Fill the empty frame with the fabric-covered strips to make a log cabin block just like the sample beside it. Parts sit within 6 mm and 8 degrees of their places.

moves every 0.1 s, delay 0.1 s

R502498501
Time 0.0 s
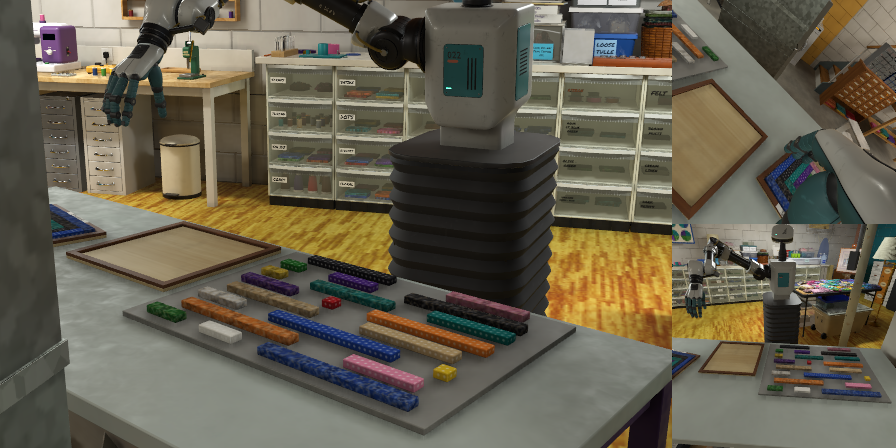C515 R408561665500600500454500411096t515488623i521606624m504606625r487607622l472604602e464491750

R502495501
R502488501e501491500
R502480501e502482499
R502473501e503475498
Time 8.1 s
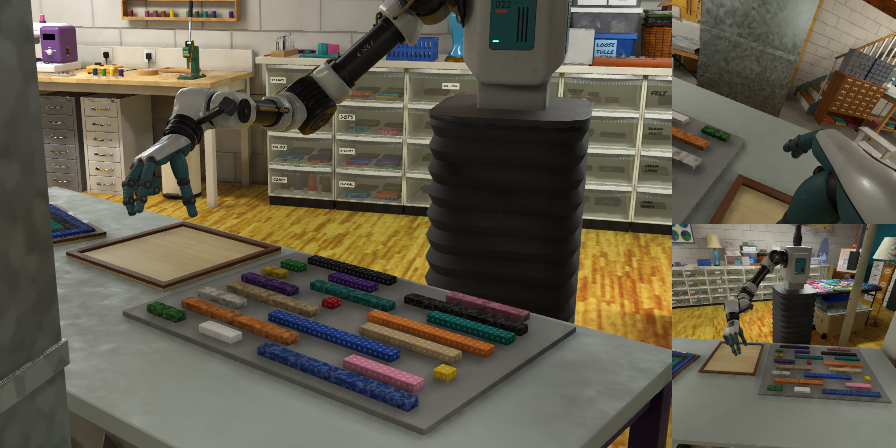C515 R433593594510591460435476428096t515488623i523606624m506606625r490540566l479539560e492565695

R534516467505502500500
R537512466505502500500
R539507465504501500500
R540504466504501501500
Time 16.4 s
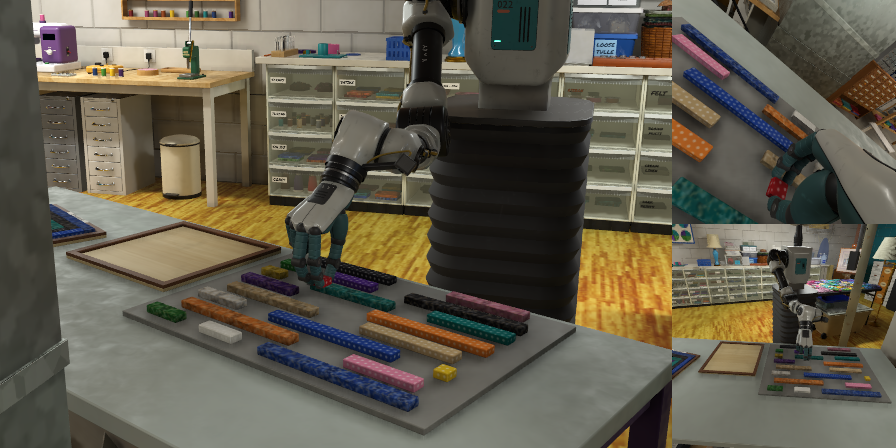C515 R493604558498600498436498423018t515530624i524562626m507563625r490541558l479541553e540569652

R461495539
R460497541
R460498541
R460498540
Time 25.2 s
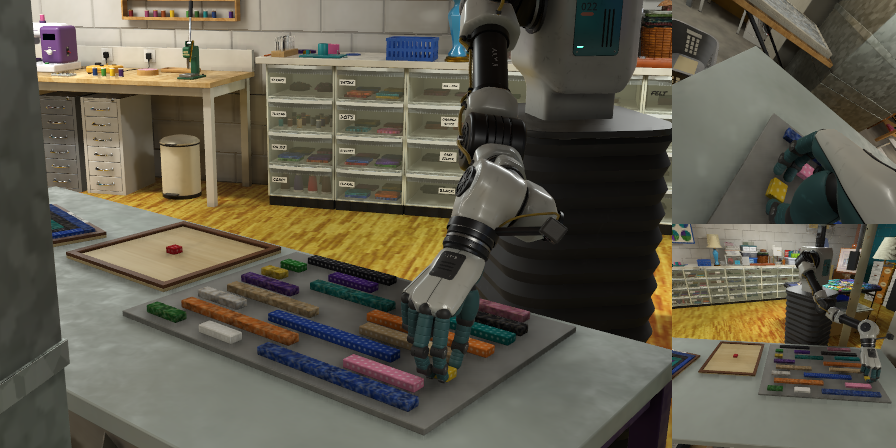C515 R536612492499600498436498423027t515526625i524567625m507568625r490540566l479539560e565561592

hold
R501498501
Rt500506500i500496500m500495500
hold
Rt500506500i500496500m500495500
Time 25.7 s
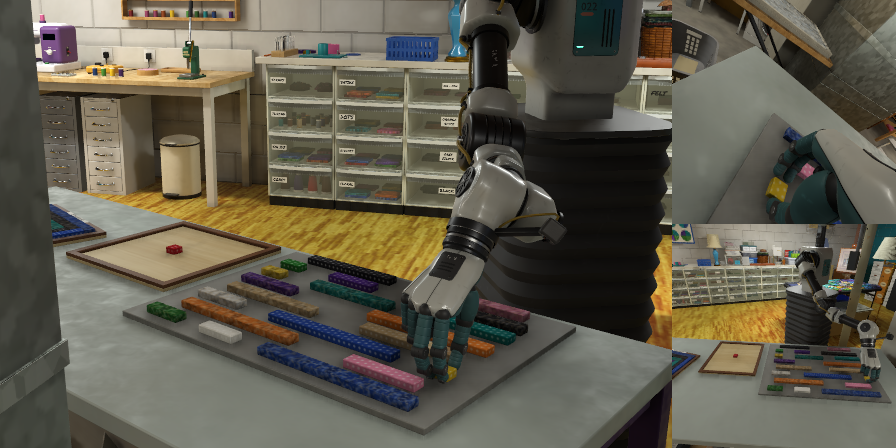C515 R536612492499600498436498423020t515530625i524565625m507565626r490540566l479539560e565561592

Rt500501500m500499500
Rt500505499i499499500m500498499r500500499l500500499
Rt501509497i499498499m499496498r500500497l501500497
hold
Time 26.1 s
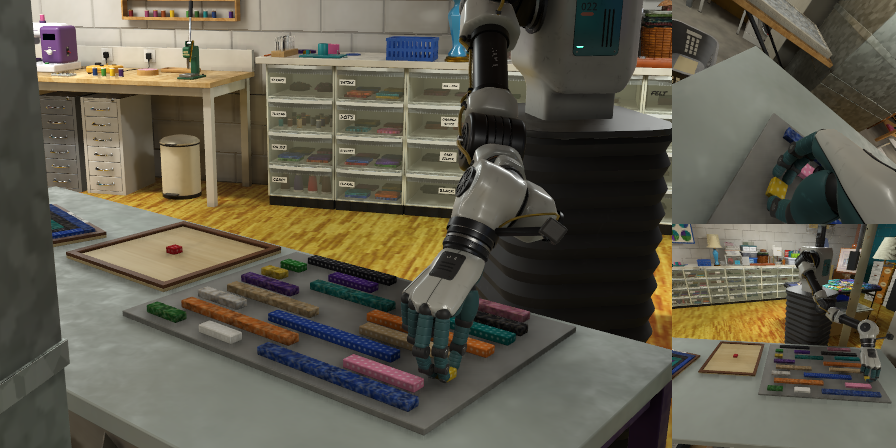C515 R536612492499600498436498423019t515530625i524564625m507564626r490540566l479539559e565561592

R501494501i499496499m500495499r500500497l501500497
R501490501t500507498r500500497l500500497
R500485501i500495499
R499484502t500508498r500500497l500501498
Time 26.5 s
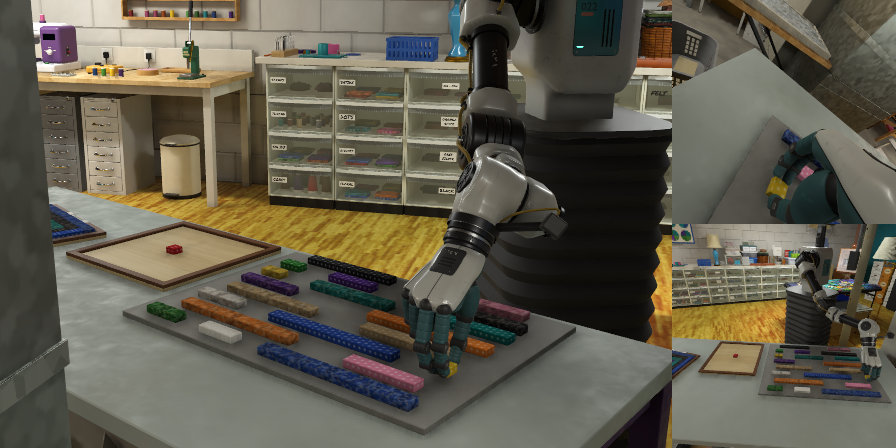C515 R536609492499600498436498423018t515531624i523564625m507563626r490540561l479539555e565561592

R495485507500498500500
R489488513500494500500
R480491522500490500500m499495498r500501498l500501499
R473493529500487500500
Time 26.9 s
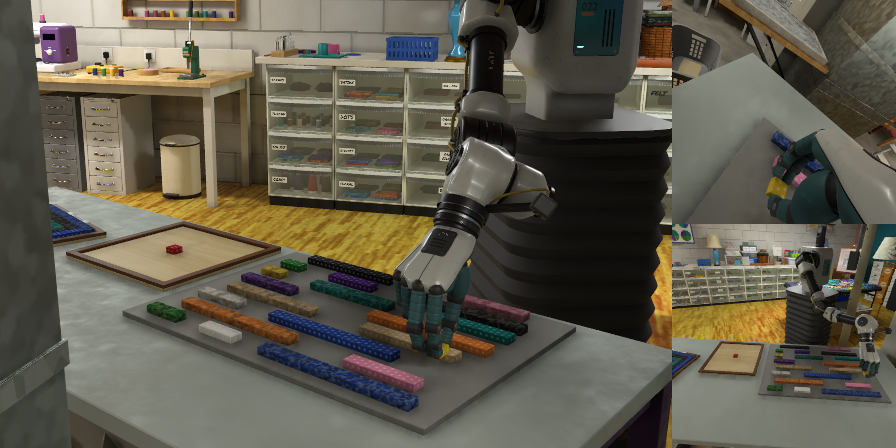C515 R531604497499600498442498419018t515531624i524564625m507563626r490540559l479540554e559565597

R467495535500484500500
R464496538500482500500
R463497540500481500500r500502499l500501499
R463497539500481500500
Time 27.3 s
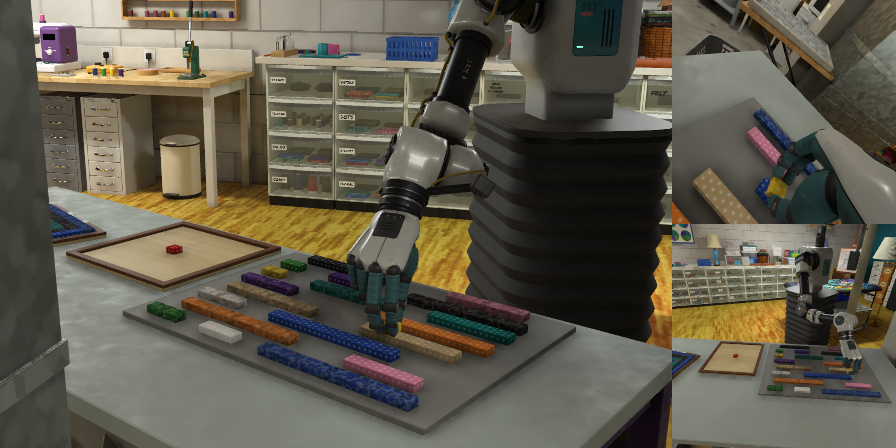C515 R516603512499600498464497407018t515531624i524564625m506563626r490541558l478541553e537570614

R462498540500481500500
R464499539500482499500
R468500535500484499500
R472499529500486499500
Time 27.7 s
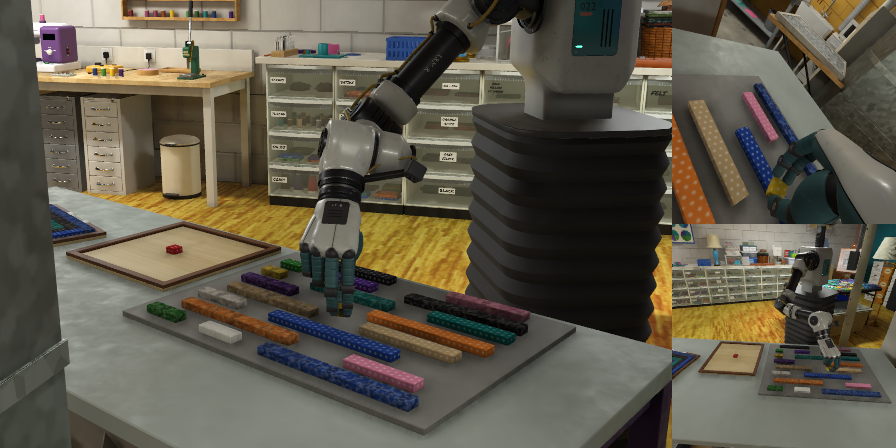C515 R501604527499600497490497401018t515531624i524564625m506563626r490542557l478542552e511558633

R480500521500490500500
R487500514500493500500
R494500508
hold
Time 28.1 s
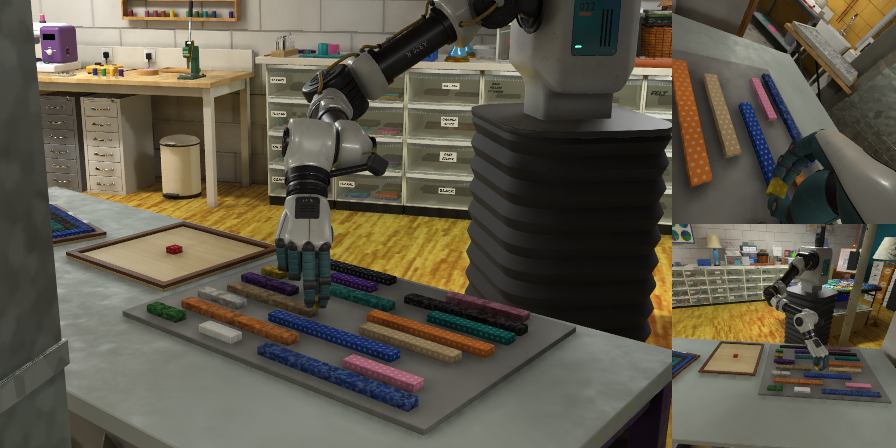C515 R494604534500600497501497400018t515531624i524564625m506563626r490542557l478542552e502547639

hold
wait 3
R500499501
hold
hold
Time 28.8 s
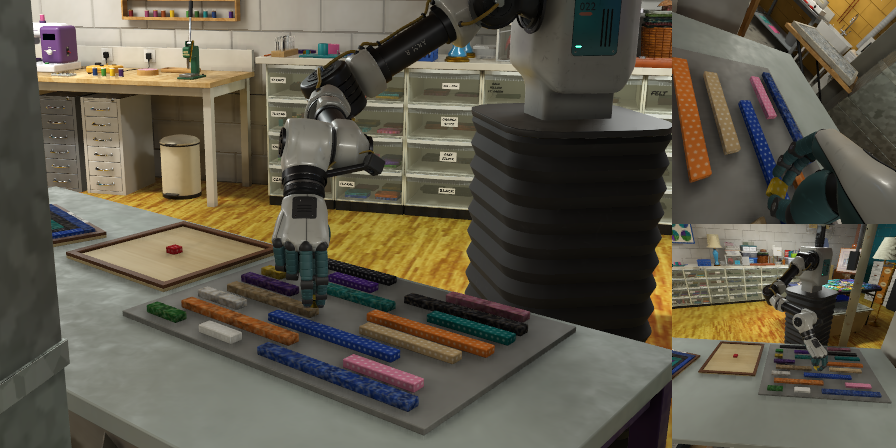C515 R494604534500600497501497400018t515531624i524564625m506563626r490542557l478542552e501547639

hold
Rt499508498 B501500497
B503499489
B505497476
B508495463
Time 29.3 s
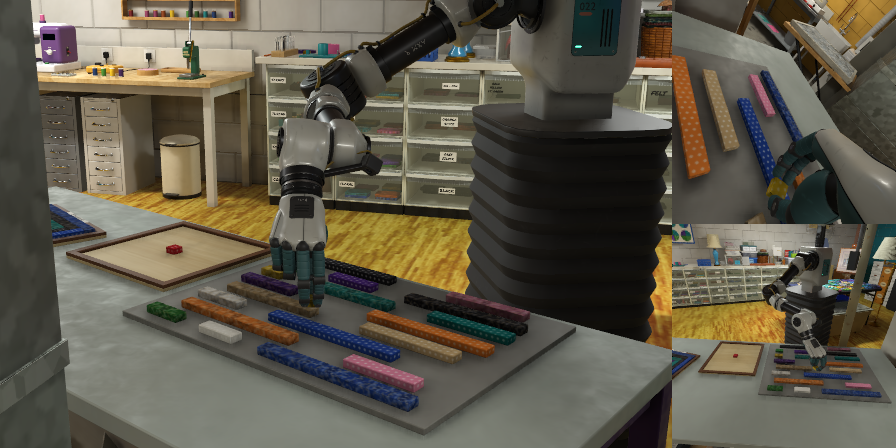C515 R491604536500600497499497400018t514531624i524564625m506563626r490542557l478542552e500547642

B511493451
B514492440
B515490432
B516489426
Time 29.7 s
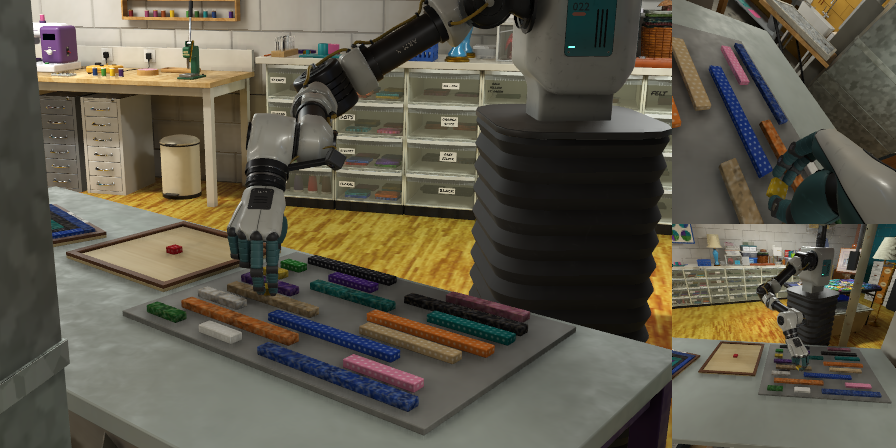C515 R471604551500600497484497401018t514531624i524564625m506563626r490542557l478542552e496547656

B517489422
B518489421
B518489420
B517490424
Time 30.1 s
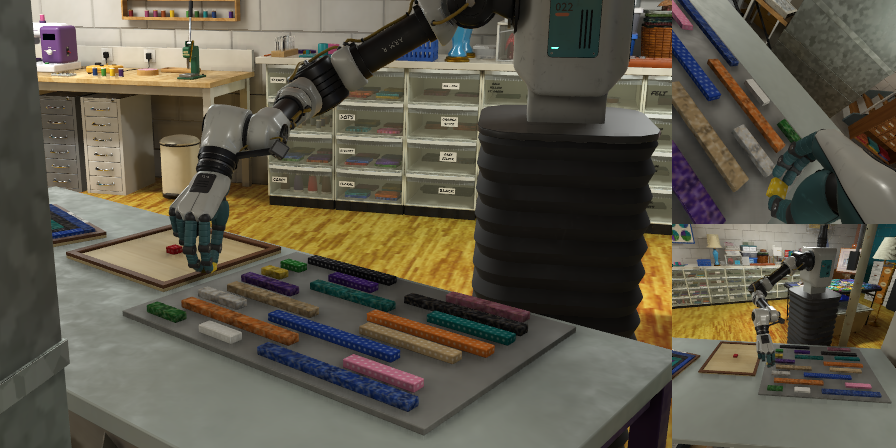C515 R446604579499600497462497408018t514531624i524563625m506563626r490542557l478542552e493547676

B515490428
B514491437
B512492444
Rt501508498 B510494455
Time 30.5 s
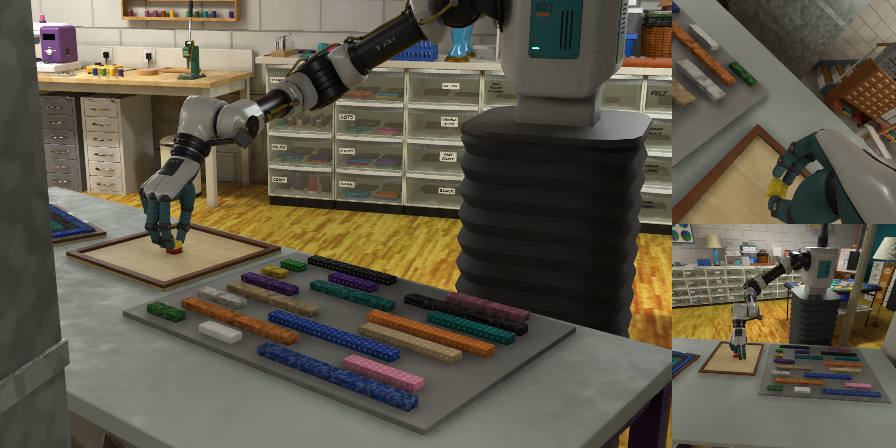C515 R429604608499600498444497417018t514531624i524563625m506563626r490542557l478542552e495547693

B507496468
B505498480
hold
hold
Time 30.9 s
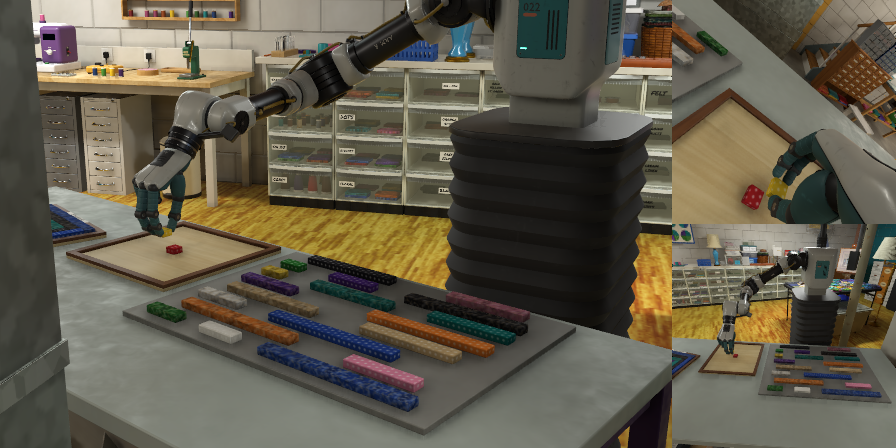C515 R424604621498600498437497422018t515531624i524564625m506563626r490542557l478542552e497547698

hold
hold
R500505507500501500500
R499511512501502500500
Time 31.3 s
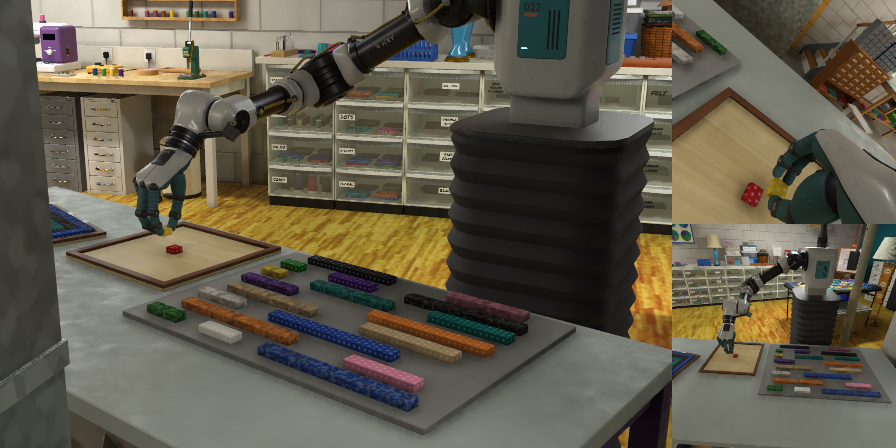C515 R424604621498600498437497422018t515531624i524564625m506563626r490542557l478542552e497547699

R499515510
R501514503
R503510499
R504505497
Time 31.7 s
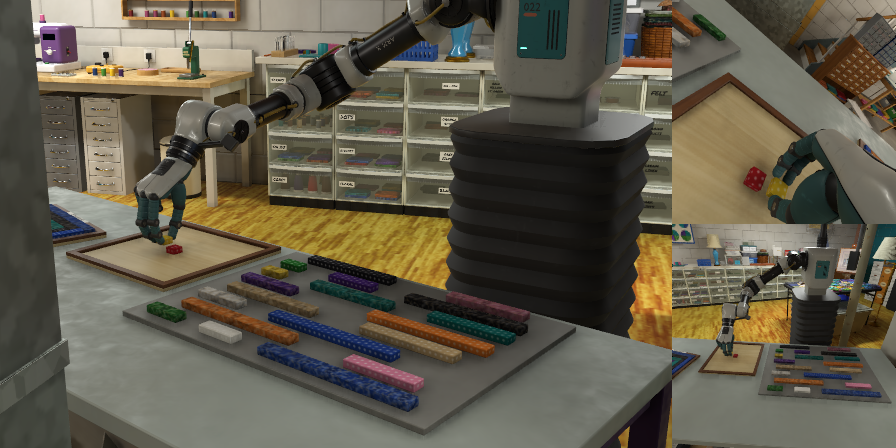C515 R424610625498600499436498423018t515531624i524564625m506563626r490542557l478542552e498549698

R503501497
R503500498
hold
R502500500
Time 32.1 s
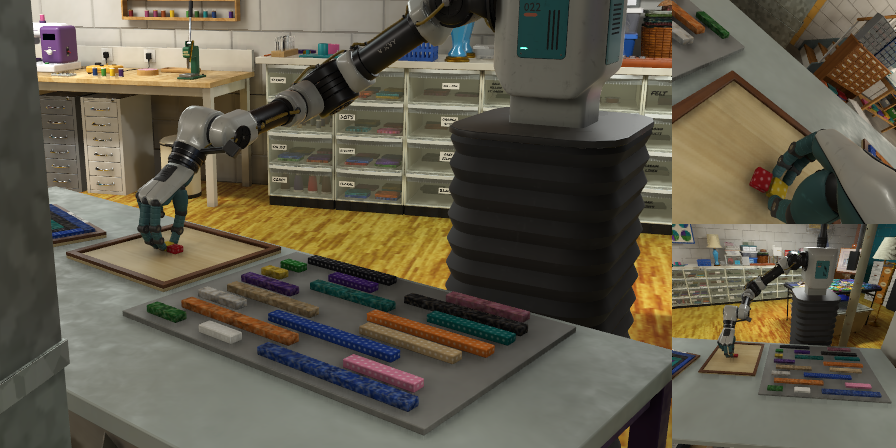C515 R425612624498600499436498423018t515531624i524564625m506563626r490542557l478542552e499551697

R501499500
hold
hold
Rt501506499i499497499m500496498
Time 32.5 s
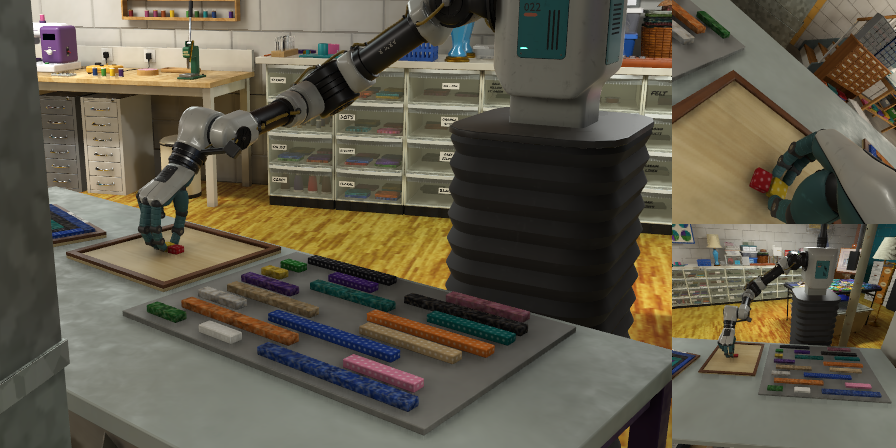C515 R425612624498600499436498423018t515531624i524563625m506563626r490542557l478542552e499551697

Rt500502500i500499500m500499500
Rt500499500i500501500m500501500
Rt500497499i500504500m500504500
Ri500504500m500504500
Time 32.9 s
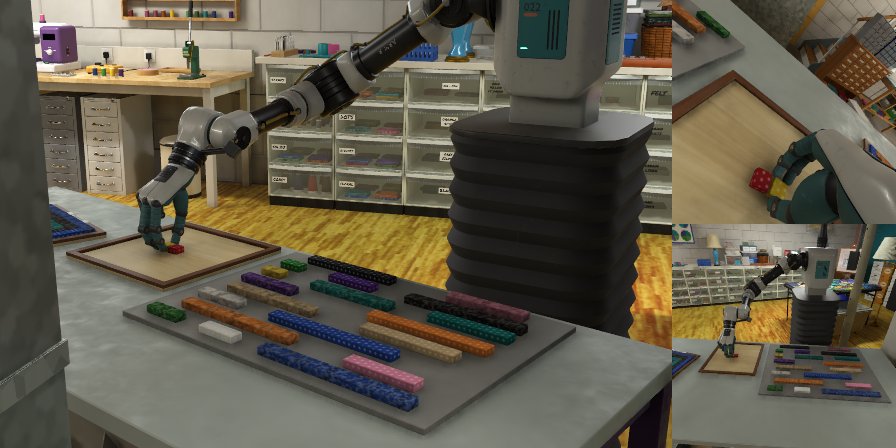C515 R425612624498600499436498423020t515529625i524564625m506564626r490542557l478542552e499551697

Rt500498500
Ri500501500r500500502l501498502
R501492499l500499503
R503486499r500498506l500500504
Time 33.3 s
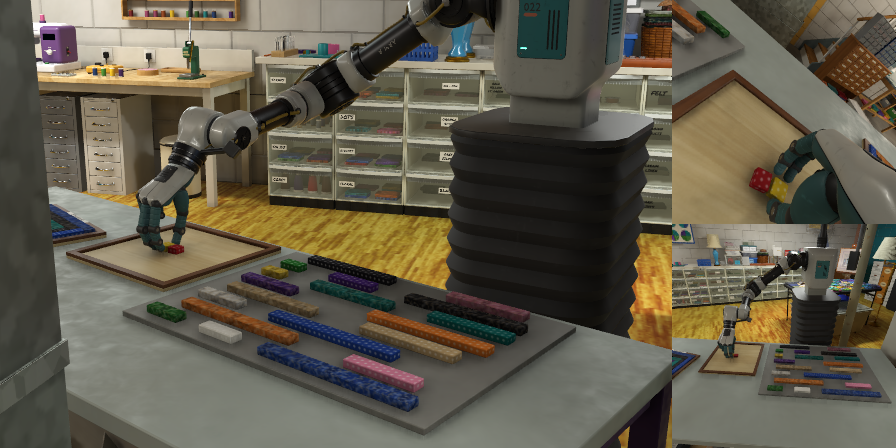C515 R425612624498600499436498423026t515526624i524568625m506567626r490542559l478540554e499551697

R508482495l500500503
R516482489r500500503l500500503
R526484481r500500502
R535487475r500500502
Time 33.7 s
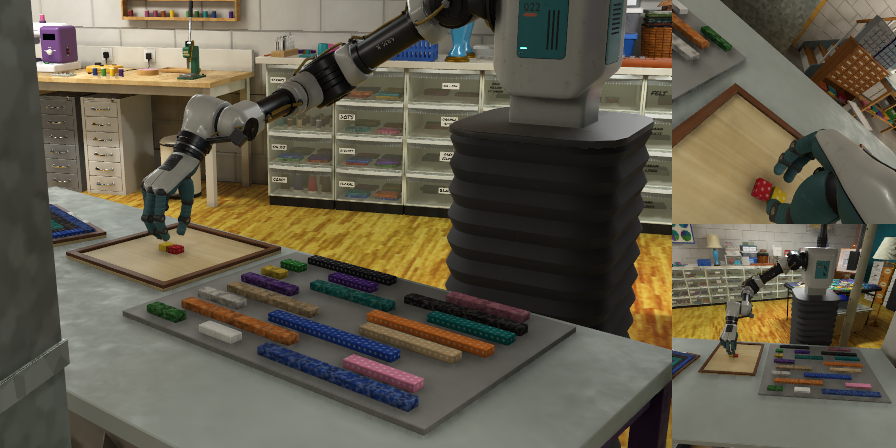C515 R430605620498600499436498423026t515526625i524568625m506567626r490541564l478540558e498547700

R543492470l501500501
R547494466500499500500r500500502
R548496465l501499502
R548498465l500499501
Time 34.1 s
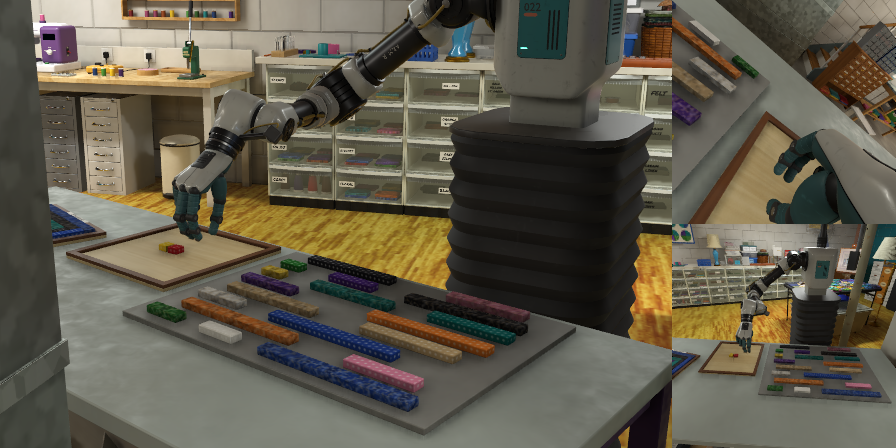C515 R449603606498600499436498423026t515526625i524568625m506567626r490540566l479540559e506561695

R548501465
R547502466500499499500
R543504469
R537505473
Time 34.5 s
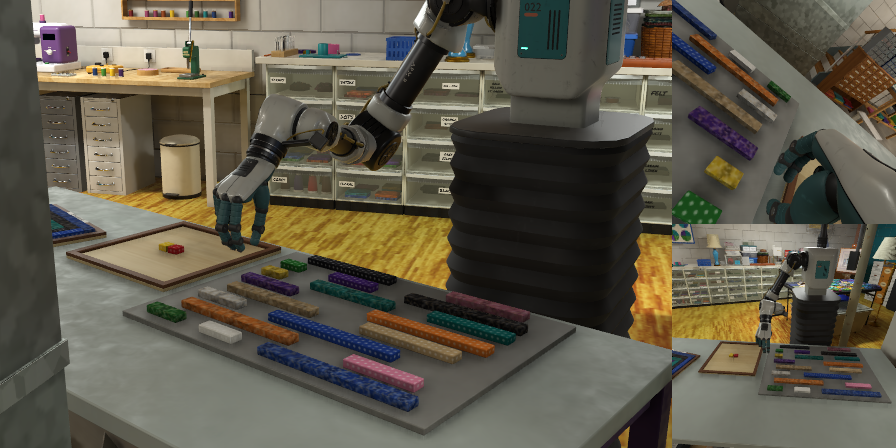C515 R468604593499600499437498422026t515526625i524568625m506567626r490540566l478539559e525579677

R528507480
R518508487
R509510494
R503511498
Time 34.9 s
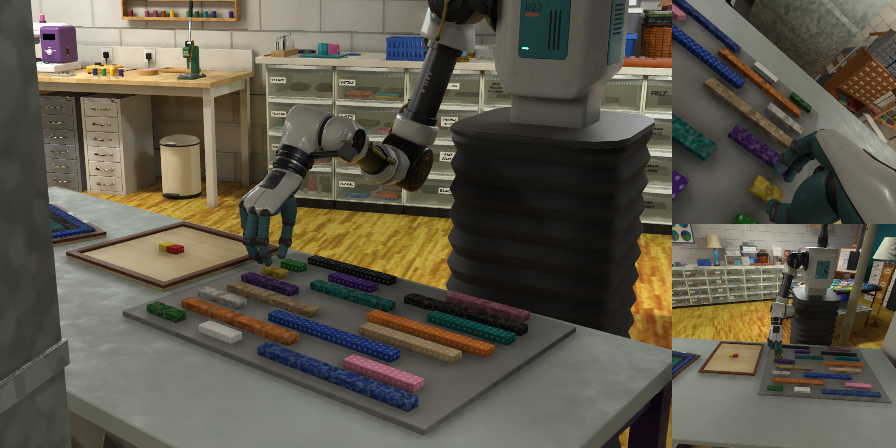C515 R476608587499600499437498422026t515526625i524568625m506567626r490540566l478539559e536585668

R501510500
R501507500
R501503500
hold
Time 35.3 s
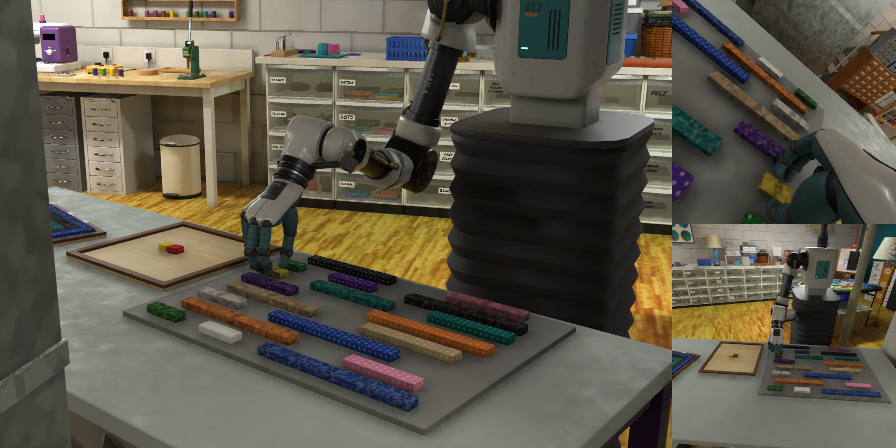C515 R476611587499600499437498422026t515526625i524568625m506567626r490540566l478539559e538585668

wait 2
Rt500506500i500496501m500494500
hold
Ri500495500m500494500
Rt500500499i500492499m500499499
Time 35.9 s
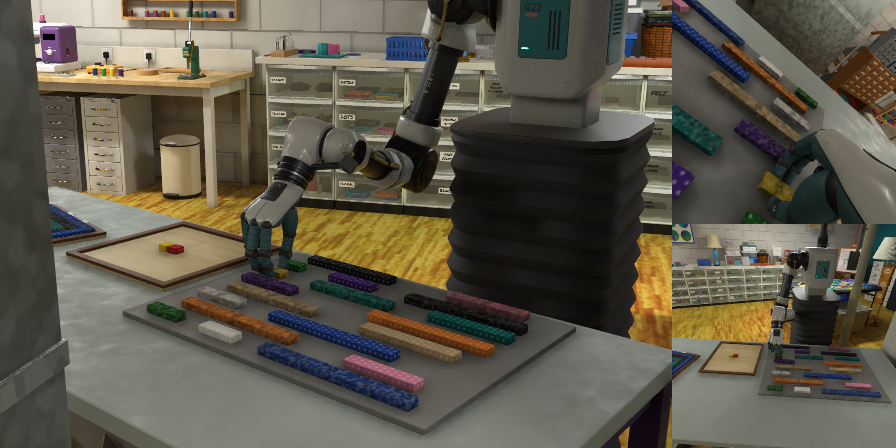C515 R476611587499600499437498422019t515530625i524565626m506564626r490540566l478539559e538585668

Rt501505498i499496498m500497498r500500499
Rt501510498i499496499m500496498r500500497l501500498
R501497499t501511498i499498499
R501493499r500500497l501500497
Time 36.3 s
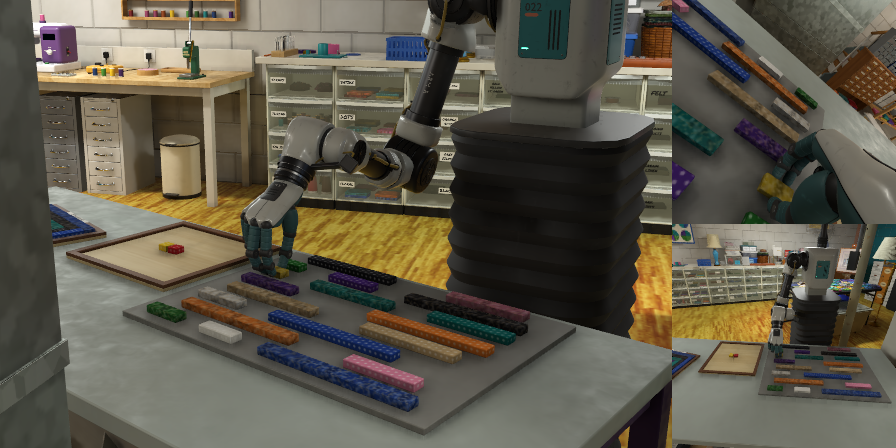C515 R476611587499600499437498422018t515530625i524563626m506563625r490540565l479539558e538585668

R501488499t501508498i499496499r500500497
R501485500l500500498
R497485502r500500497l500500498
R490487506
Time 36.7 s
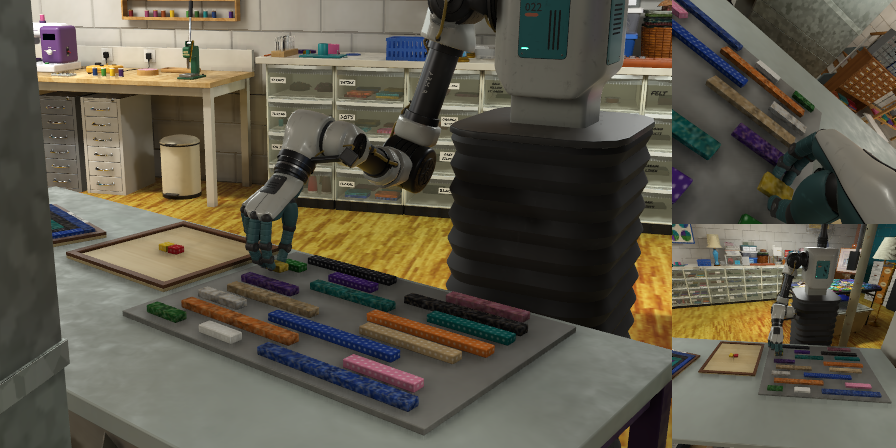C515 R476607587499600499437498422018t515530625i524563626m506563626r490540561l479539556e535585668

R480490511501500499500r500500497l500501498
R469492517502500498500
R460494521503500498500
R454496525503500498500r499501499l500501499
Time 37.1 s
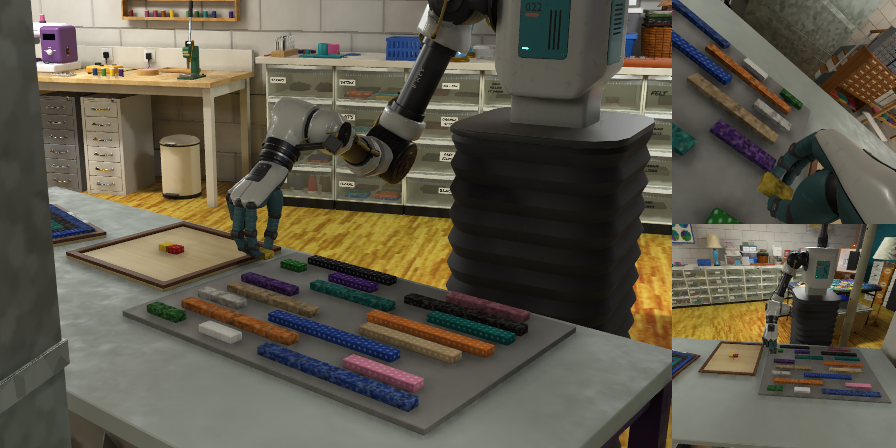C515 R468604591500600500437500422018t515530625i524563626m506563626r491540559l479540553e525580674

R452497526503501497500
R451497527503501497500
R451498526503501498500r500502499
R450499526503500498500
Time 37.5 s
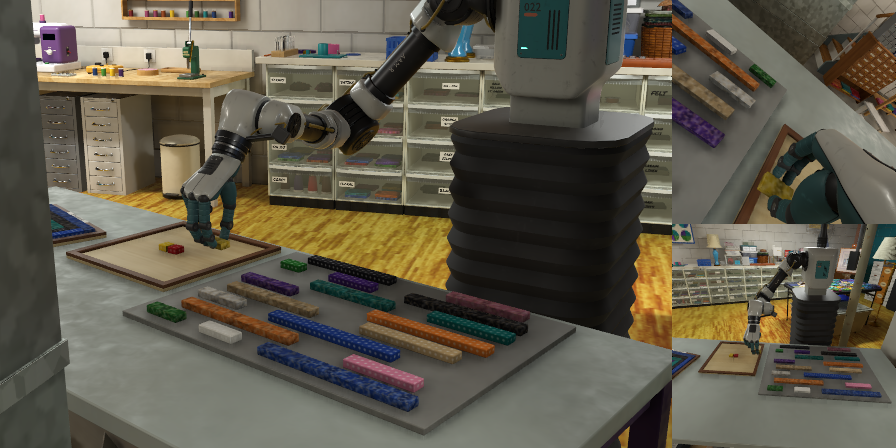C515 R445603604505600505437507423018t515530625i524563626m506563626r490541558l478541553e504563684

R454502525503500498500
R459504522502500499500
R469507517502501499500
R479507512
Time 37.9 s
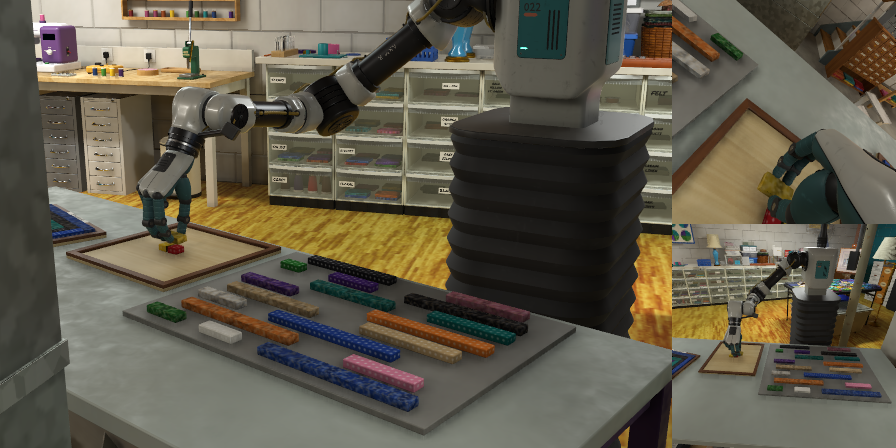C515 R426605614508599509437512423018t515530625i524563626m506563626r490543557l478541552e497557681

R489506507501500500500
R496502503
hold
hold
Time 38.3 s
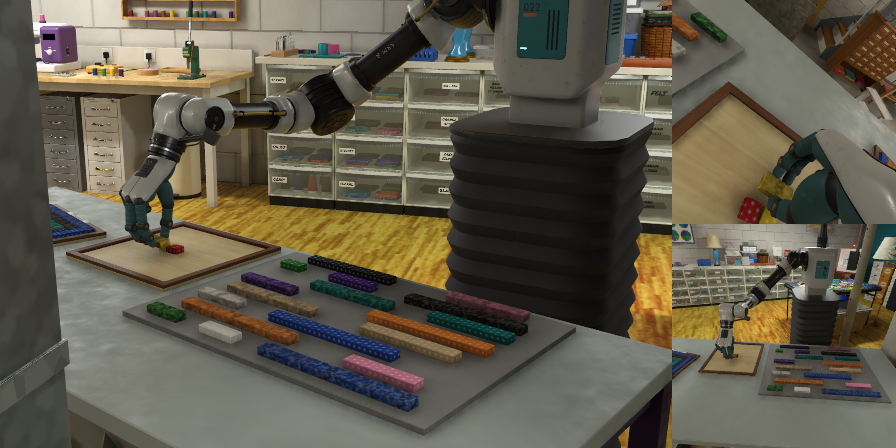C515 R422607616509599510437513424018t515530625i524563626m506563626r490543557l478541552e497557678

hold
R501504500504499497500
R500508500507498495500
R501507499506498495500
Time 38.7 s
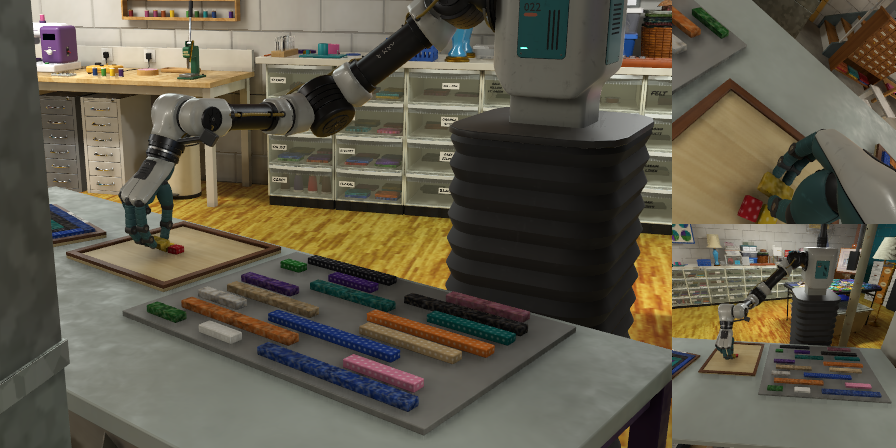C515 R422609617512598515438519424018t515530625i524563626m506563626r490543557l478541552e496558673

R503504501504499497500
R504501502
R503499503
R502499502
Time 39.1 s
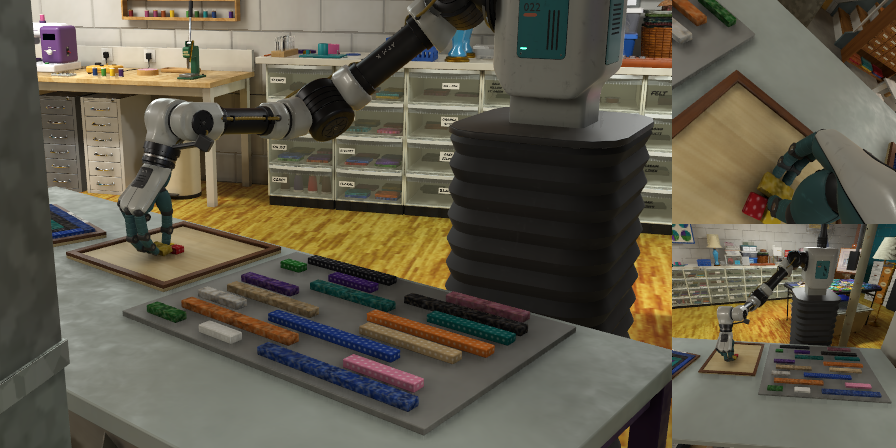C515 R422611617515597518440524424018t515530625i524563626m506563626r490543557l478541552e496558670

R501499500
hold
hold
hold
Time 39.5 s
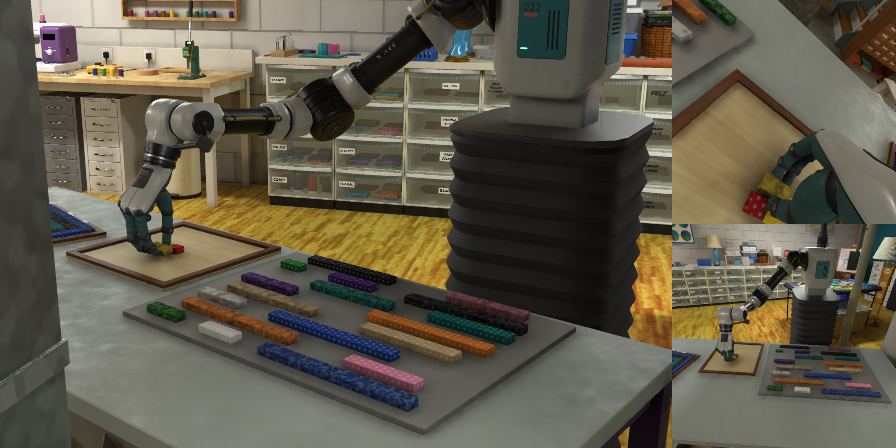C515 R422611617515597518440524424018t515530625i524563626m506563626r490543557l478541552e496559670

hold
hold
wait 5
Rt500506498i500497499m500497499
Rt500501500i500499500m500499500
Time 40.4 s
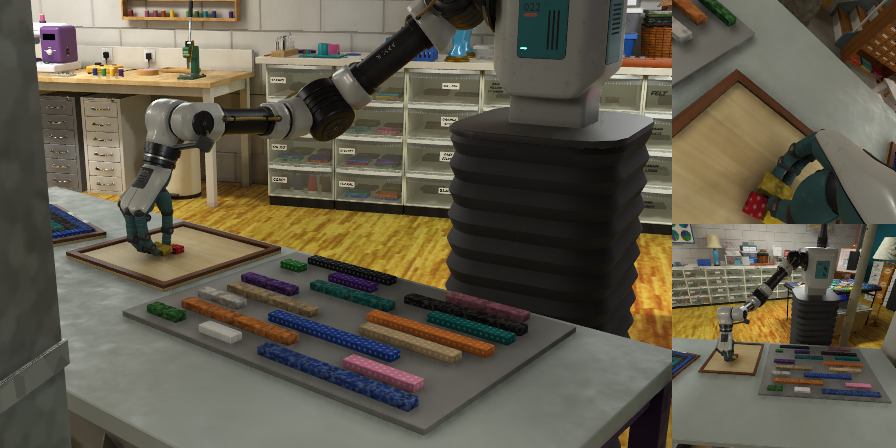C515 R422611617515597518440524424018t515530625i524563626m506563626r490543557l478541552e496559670

Rt500498500i500502500m500502500
Rt500497500i500504500m500504500
Rt500496500i500505500m500504500
Rt500497500m500503500r500500501l500500501
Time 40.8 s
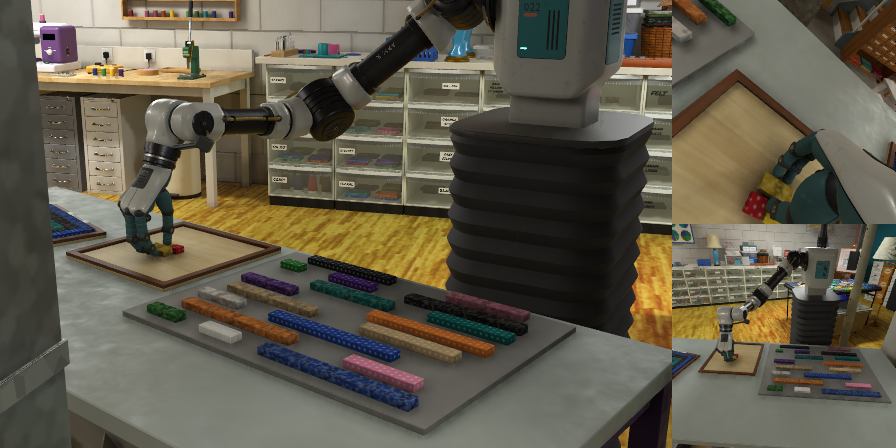C515 R422611617515597518440524424025t515527625i524567626m506566626r490543557l478541552e497559670

Rt500499500i500501500r500500503l500499504
Rr500498506l500499503
R501496500l500500503
R501491500r500500503l500500502
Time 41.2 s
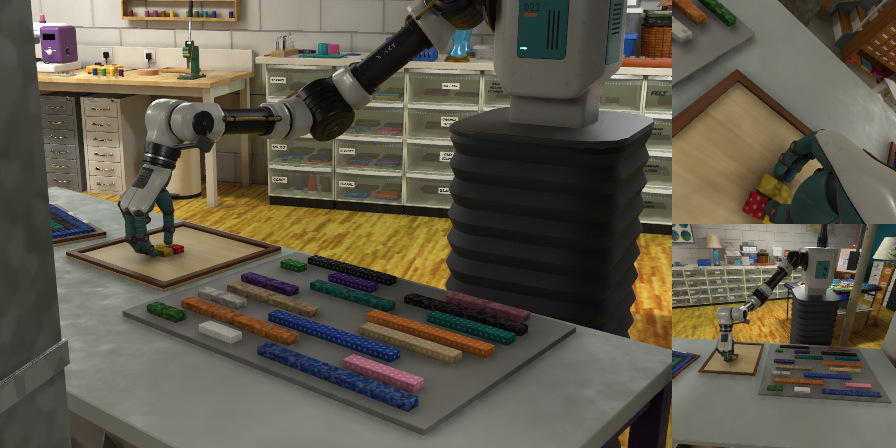C515 R422611617515597518440524424027t515526625i524568626m506568626r490541562l478540556e497559670

R503485499r500500502
R510483498r500500502l500500501
R518485495499500501500i500499500l500500501
R528487492497500502500
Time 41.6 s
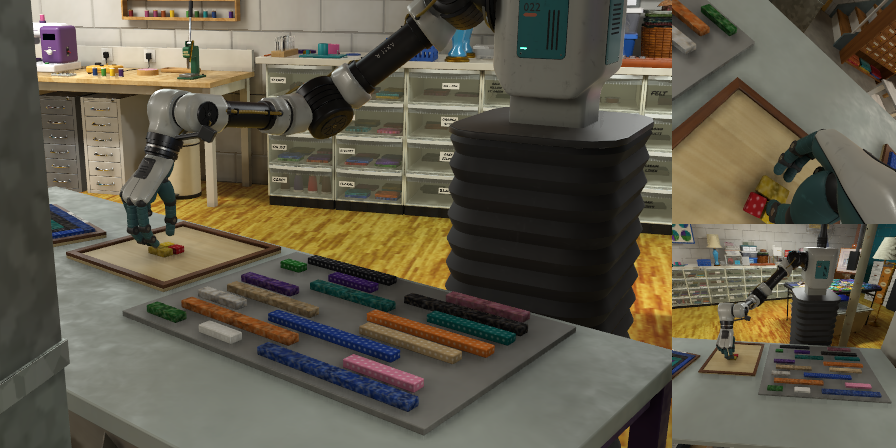C515 R425606616514597518439523424027t515526625i524568626m506568626r490541565l478541558e496558675

R538490488496500503500r500499501
R545493485496500503500l501499501
R548495484496501503500
R550497484495501503500l501499501
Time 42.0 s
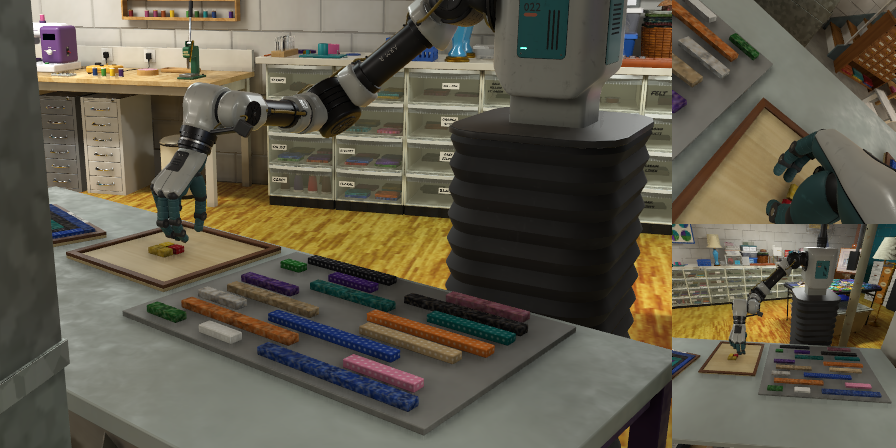C515 R442603610509599512438515423027t515526625i524567626m506568626r490540566l478540559e502560686

R550499484495500503500
R549499483496500503500
R548499483496500503500
R549500483495501504500
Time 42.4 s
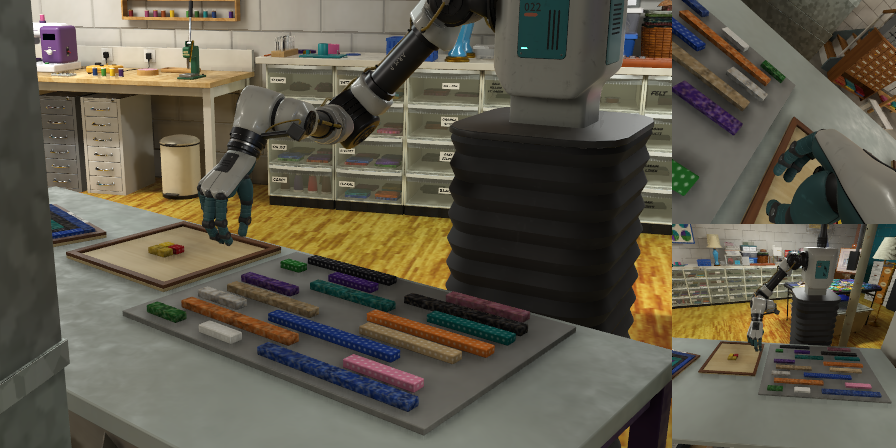C515 R463603603504600505437507423027t515526625i524567626m506568626r490540566l479539559e513569689

R547502484496501504500
R543504485496500503500
R535506487497500502500
R525508491498500501500
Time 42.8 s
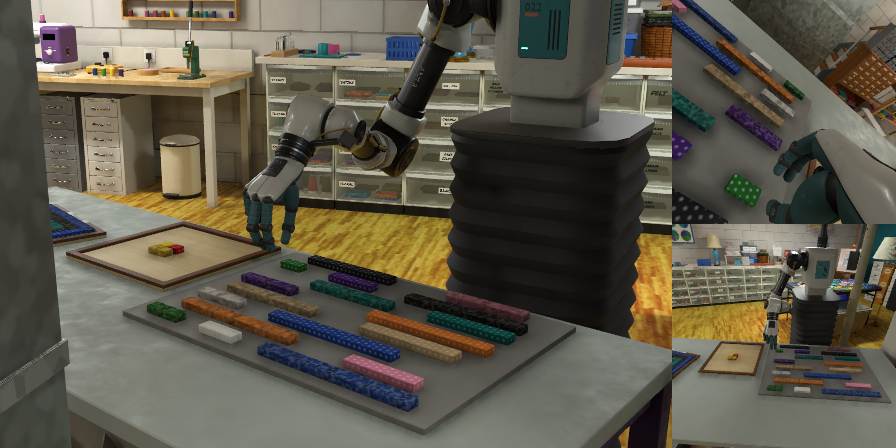C515 R480605597499600499436499423027t515526625i524567626m506568626r490540566l479539559e534582681

R516509494499500501500
R508510497
R503512499
R500510500
